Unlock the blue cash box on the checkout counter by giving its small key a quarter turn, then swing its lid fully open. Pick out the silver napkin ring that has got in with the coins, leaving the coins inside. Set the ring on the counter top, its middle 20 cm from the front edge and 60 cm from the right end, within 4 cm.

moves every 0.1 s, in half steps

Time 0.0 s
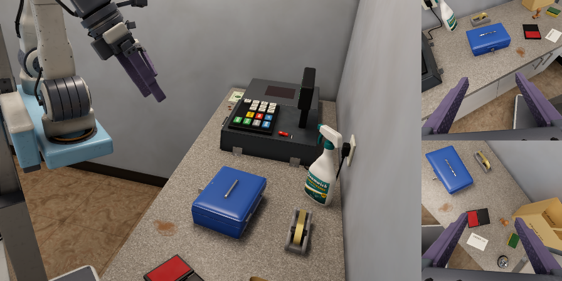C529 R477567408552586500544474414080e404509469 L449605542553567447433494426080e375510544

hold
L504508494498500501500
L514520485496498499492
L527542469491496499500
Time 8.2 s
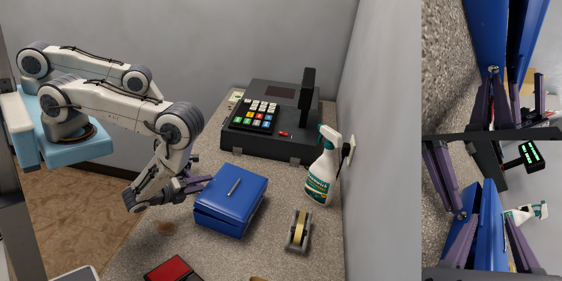C529 R506667476577520560541412476046e488589425 L503684484558515420518402494005e443604535

R519458489517506530500
R528454482517506532500
R536452475516508535500
R548448466517508536500
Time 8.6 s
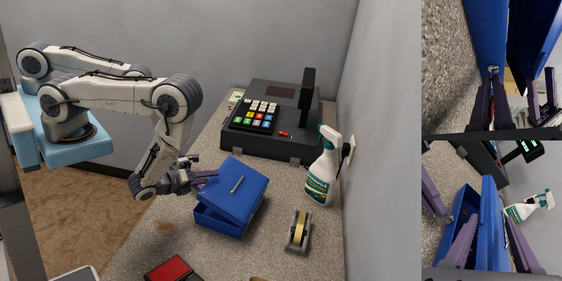C529 R511659473575529560556424466046e486572426 L503684484558515420518402494005e443604535

R556444461518510538500
R564442459518510538500
R572442456518510538500
R578444456518510538500 L494504502
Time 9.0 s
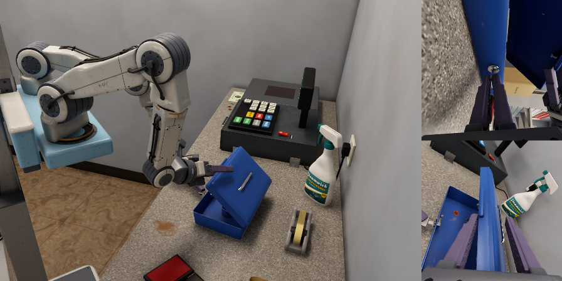C529 R521650467569540560570444456046e479551428 L503684484559515420518402495005e443604534

R580446457517510536500
R584452456517510536500
R589462456516510535500
R592474455516508533500
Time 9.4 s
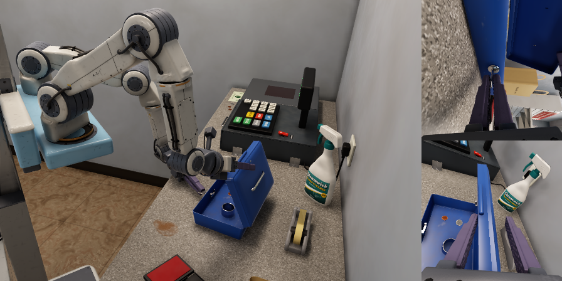C529 R535641460563548562578465448046e473541430 L503684484559515420518402494005e443604535

R593486457517508532500
R587498459517508530500
R579508464517508530500
R565512469516506526500
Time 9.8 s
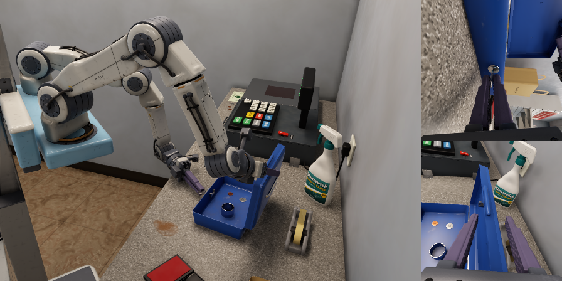C529 R551640453556553564580485442046e476546429 L502684484559515420518402494005e443604535

R551512476512504521500
R529510486508504512500
R513504495504502505500
hold
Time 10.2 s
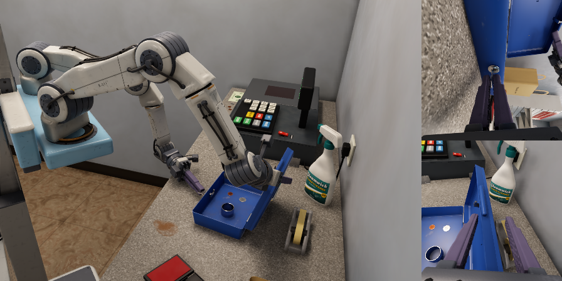C529 R557642450552554566580496440046e479553427 L502684484559515420518402494005e443604535

R500500500
hold
R500498500500500500509 L498502501500500506513
R501480496
R502462493500502500508 L496500501
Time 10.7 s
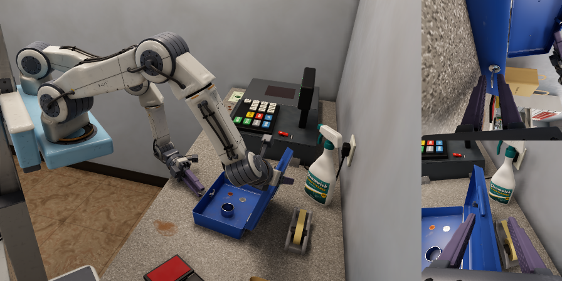C529 R557641449552554566580497440055e479552427 L502685484558516420520402494018e443604535

R487444492496506501500 L486496507501500502500
R466442499494510502500 L469494515500500500503
R435468514491514505500 L449486524
R412504528489516510500 L437476531500500500506
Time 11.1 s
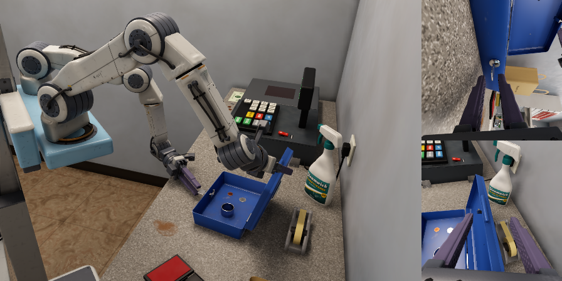C529 R553632449555556562577495436063e473542430 L497684486558517421520402494021e443602536

R399542539488516515500 L429464533
R397564540489514517500 L429456533500500500503
R401582539489514518500 L438456528
R409592536488516521500 L452464521
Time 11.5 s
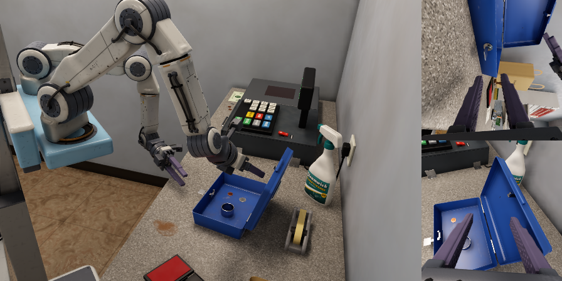C529 R535642456555565553571498429063e469535435 L485677492559517421520402494030e443593542

R417600535488516521500 L470478512
R425606533486516522500
R441612531486516522500
R461612526486518520500
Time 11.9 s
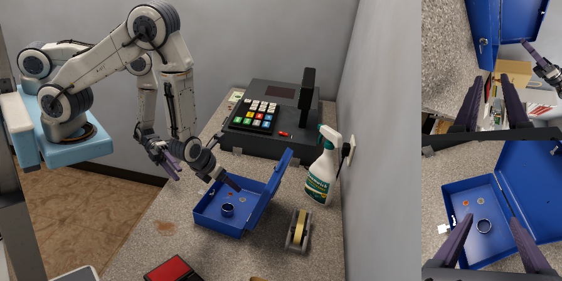C529 R522660462550575542564501423063e475540439 L482674493558517421520402494030e443590544

R483596519487516517500
R500572513489512512500
R506540506
R503518503
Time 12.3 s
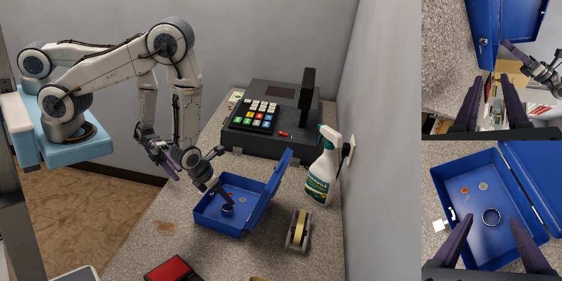C529 R520674464547582533558500418063e482548445 L482674493558517421520402494030e443590544

hold
hold
hold
R505514502
R508532506
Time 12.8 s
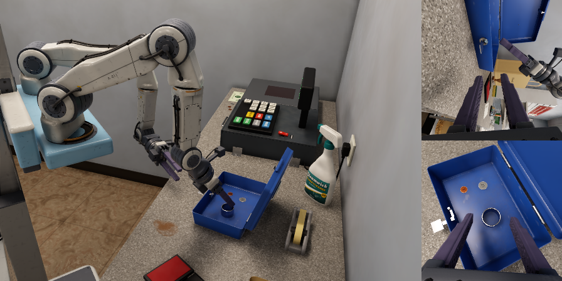C529 R521675464547582533557500418063e483549445 L482674493558517421520402494030e443590544

R514552510
R517560511
R517558511
R514550510
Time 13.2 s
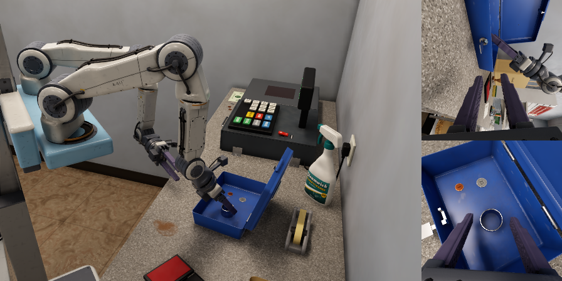C529 R523684466547582533557500418063e488559446 L482674493558517421520402494030e443590544

R509530507
R503514503
hold
R500500500499500498460
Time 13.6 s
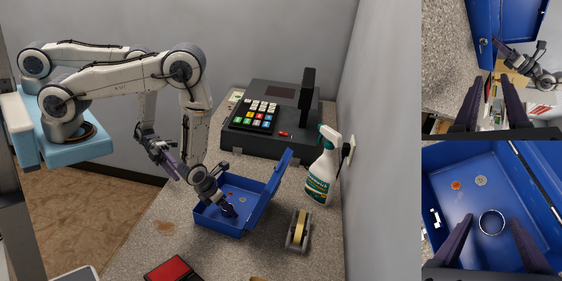C529 R524688467547582533557500418063e489563447 L482674493558517421520402494030e443590544

R500500500499500498460
R500500500500500500460
R500500500500500500490
R500500500500500500490
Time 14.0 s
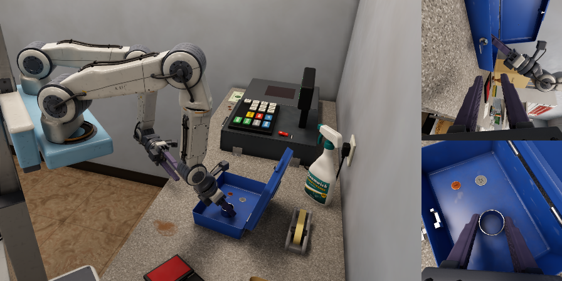C529 R525688467547582533557500418041e489563447 L482674493558517421520402494030e443590544

R500500500500500500490
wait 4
R500482500500502500500
R500460500500504500500
R500430500
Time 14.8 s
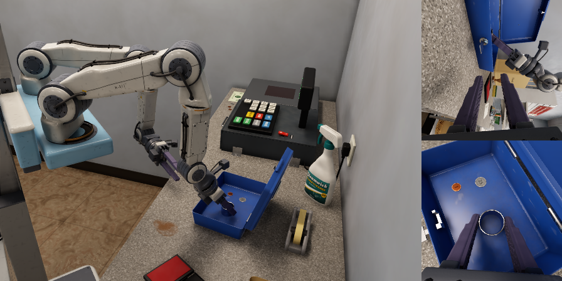C529 R525686467547582533557500418041e488560447 L482674493558517421520402494030e443590544

R499410498500506500500
R491402486500510500500
R477406472500518500500
R457434443500526500500
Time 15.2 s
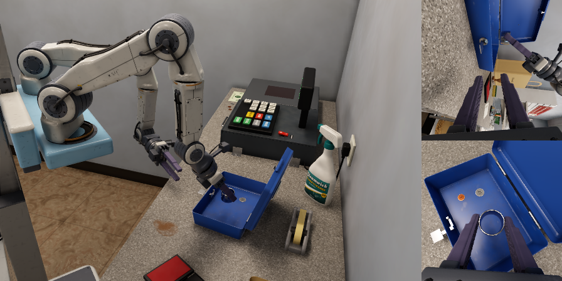C529 R523670465549582530552500414041e480545448 L482674493558517421520402494030e443590544

R438468418500532500500
R425494401500536500500
R421508394500538500500
R424520397500540500500
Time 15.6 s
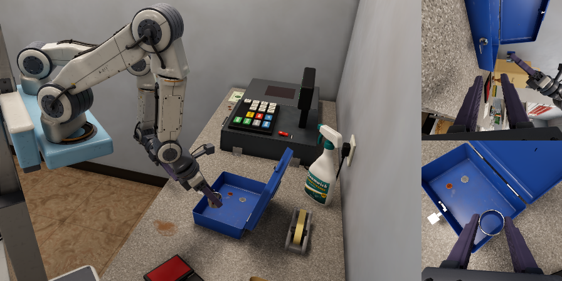C529 R512666450554582519533500406041e475541438 L482674493558517421520402494030e443590544

R429538406498538501500
R445560428498532501500
R462578452498526501500
R481578475500518500500
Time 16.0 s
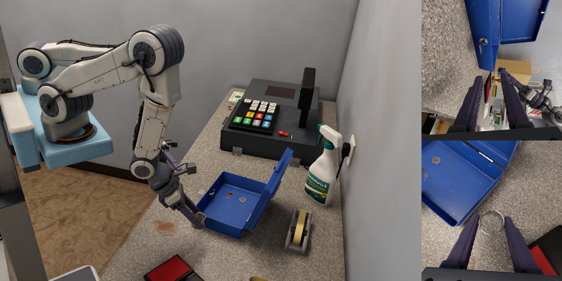C529 R501675436557582508513500401041e477551425 L482674493558517421520402494030e443590544

R492564490500510500500
R499538498500506500500
R500518500
hold
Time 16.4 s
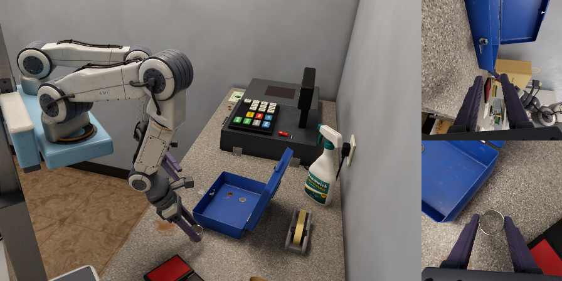C529 R500684435557582505508500400041e481561423 L482674493558517421520402494030e443590544

hold
hold
R500510500
R500520500
R500530500
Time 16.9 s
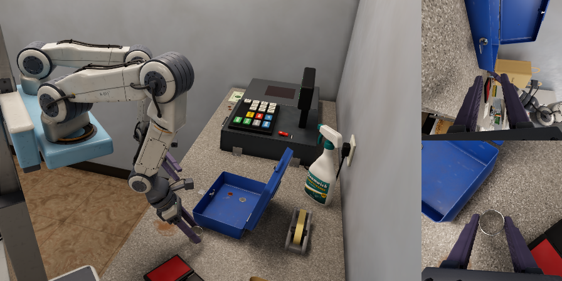C529 R500685435557582505508500400041e482562423 L482674493558517421520402494030e443590544

R500530500
R500522500
hold
hold
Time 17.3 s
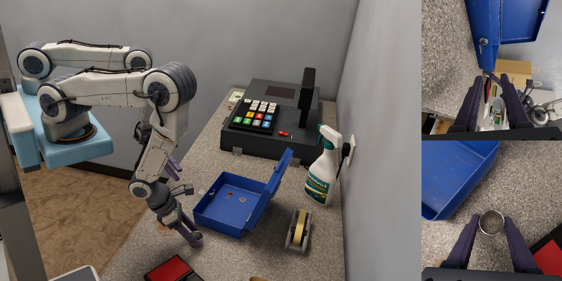C529 R500689435557582505508500400041e483567422 L482674493558517421520402494030e443590544

hold
R500502500500500500518
hold
hold
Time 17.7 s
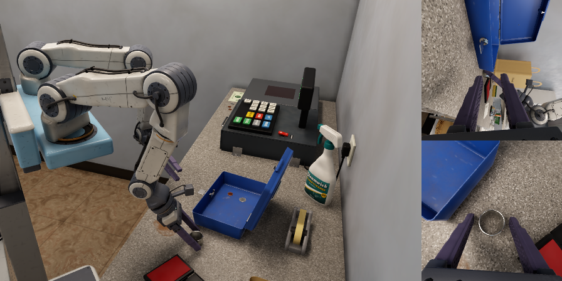C529 R500690435557582505508500400059e483567422 L482674493558517421520402494030e443590544

hold
R498496501
R498486501499500504500
R498470501499500509500
R498448501498500513500
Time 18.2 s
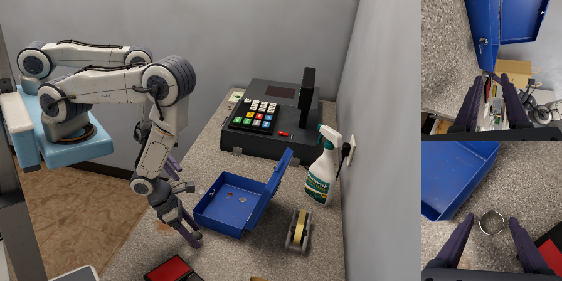C529 R500686435555584504508500400059e483564423 L482674493558517421520402494030e443590544

R496430499498500520500
R494418500497500522500
R494416500498500524500
R494430500498500520500
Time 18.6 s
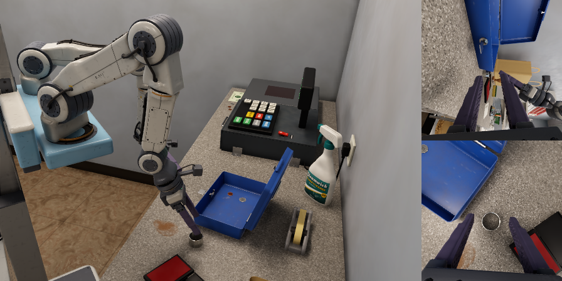C529 R499673435544590503508500400059e475544431 L482674493558517421520402494030e443590544

R496448499499500515500
R497470499
hold
hold
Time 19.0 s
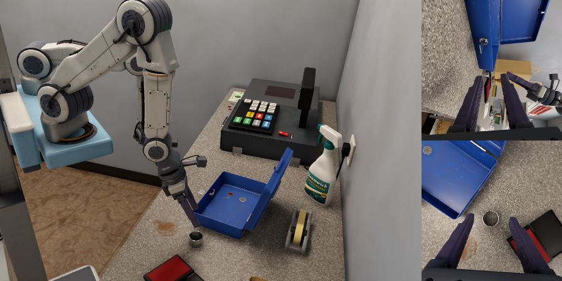C529 R499668434539592503508500400059e470536434 L482674493558517421520402494030e443590544

hold
hold
hold
hold
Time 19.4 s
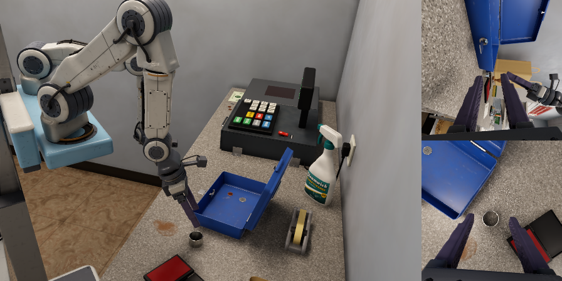C529 R499668434539592503508500400059e470536434 L482674493558517421520402494030e443590544

hold
hold
hold
hold
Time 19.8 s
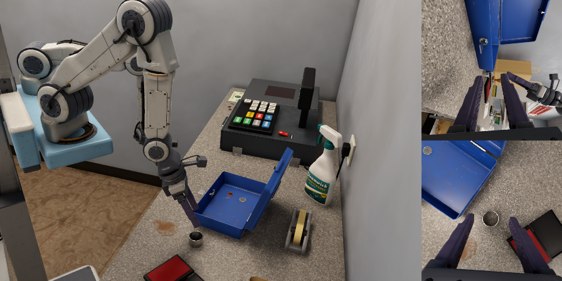C529 R499668434539592503508500400059e470536434 L482674493558517421520402494030e443590544

done
